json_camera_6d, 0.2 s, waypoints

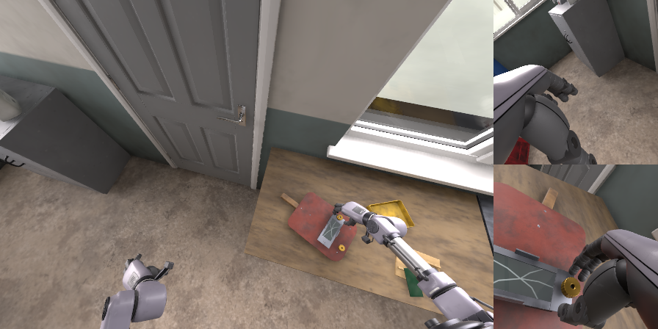R 440 247 876, 0 47 88, -57 -72 39, 41, tips 15 18 124, 23 75 126, 5 75 125, -11 40 66, -27 38 59. L -348 368 681, -5 35 94, 92 39 -10, 96, tips 15 12 123, 26 -105 124, 5 -106 125, -16 -106 122, -40 -102 103. Base. Head -15 63. Camera 952, 0 -45 -89
{"right": {"position": [0.440, 0.247, 0.876], "rotation": [-0.821, 0.504, -0.268, -0.571, -0.724, 0.387], "gripper": 0.041, "thumb": [0.015, 0.018, 0.124], "index": [0.023, 0.075, 0.126], "middle": [0.005, 0.075, 0.125], "ring": [-0.011, 0.040, 0.066], "little": [-0.027, 0.038, 0.059]}, "left": {"position": [-0.348, 0.368, 0.681], "rotation": [0.397, -0.854, 0.336, 0.917, 0.388, -0.099], "gripper": 0.096, "thumb": [0.015, 0.012, 0.123], "index": [0.026, -0.105, 0.124], "middle": [0.005, -0.106, 0.125], "ring": [-0.016, -0.106, 0.122], "little": [-0.040, -0.102, 0.103]}, "base": [0.000, 0.000, 0.000], "head": [-0.261, 1.099]}

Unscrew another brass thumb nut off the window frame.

{"right": {"position": [0.439, 0.247, 0.876], "rotation": [-0.957, 0.257, -0.133, -0.290, -0.852, 0.435], "gripper": 0.042, "thumb": [0.015, 0.018, 0.124], "index": [0.023, 0.075, 0.126], "middle": [0.005, 0.074, 0.125], "ring": [-0.011, 0.040, 0.066], "little": [-0.027, 0.038, 0.059]}, "left": {"position": [-0.349, 0.368, 0.681], "rotation": [0.398, -0.854, 0.336, 0.916, 0.388, -0.097], "gripper": 0.096, "thumb": [0.015, 0.012, 0.123], "index": [0.026, -0.105, 0.124], "middle": [0.005, -0.106, 0.125], "ring": [-0.016, -0.106, 0.122], "little": [-0.040, -0.102, 0.103]}, "base": [0.000, 0.000, 0.000], "head": [-0.260, 1.099]}
